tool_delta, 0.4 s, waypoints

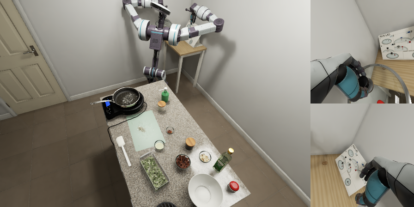R 535 891 2400, -1 100 0, 49 1 87, 52, tips 21 22 153, 33 95 155, 9 94 154. L 141 884 2576, 0 100 1, -40 1 -92, 32, tips 21 -29 153, 34 -82 155, 9 -81 154. Base. Camera 2128, 1 73 68, 100 -1 0

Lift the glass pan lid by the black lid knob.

R499500501500500500499t500500500 L500500498499500500485t503470491i497517495m499514494 B500500500
